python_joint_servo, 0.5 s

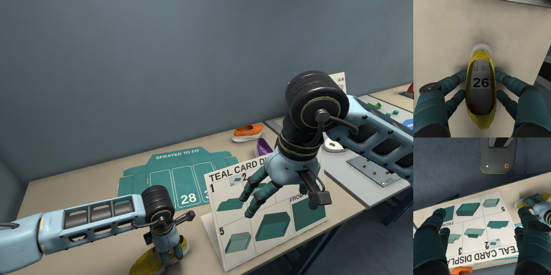R joints 75 53 -53 126 -82 115 162, 365 -191 321, 0 0 -100, 0 100 0, 112, tips 19 -66 131, 19 66 131, -19 66 131, -19 -66 131. L joints 67 27 -93 97 -113 80 -85, 423 61 51, 0 0 -100, -93 -38 0, 39, tips 19 26 131, 19 -30 131, -19 -35 131, -19 31 131. Torso joints 811. Base. Head -8 37. Camera 140 -13 665, 79 -11 -60, -14 -99 0
right.servo_j([1.315, 0.928, -0.929, 2.204, -1.431, 2.010, 2.828])
right.gripper.move(0.112)
right.move_thumb(0.019, -0.066, 0.131)
right.move_index(0.019, 0.066, 0.131)
right.move_middle(-0.019, 0.066, 0.131)
right.move_ring(-0.019, -0.066, 0.131)
left.servo_j([1.172, 0.477, -1.624, 1.699, -1.965, 1.389, -1.487])
left.gripper.move(0.039)
left.move_thumb(0.019, 0.026, 0.131)
left.move_index(0.019, -0.030, 0.131)
left.move_middle(-0.019, -0.035, 0.131)
left.move_ring(-0.019, 0.031, 0.131)
torso.move(0.811)
base.move(0.000, 0.000, 0.000)
head.move(-0.139, 0.642)

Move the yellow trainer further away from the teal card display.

left.servo_j([1.271, 0.512, -1.546, 1.808, -1.859, 1.512, -1.452])
left.gripper.move(0.024)
left.move_thumb(0.019, 0.005, 0.124)
left.move_index(0.019, 0.003, 0.119)
left.move_middle(-0.019, -0.001, 0.121)
left.move_ring(-0.019, -0.001, 0.120)
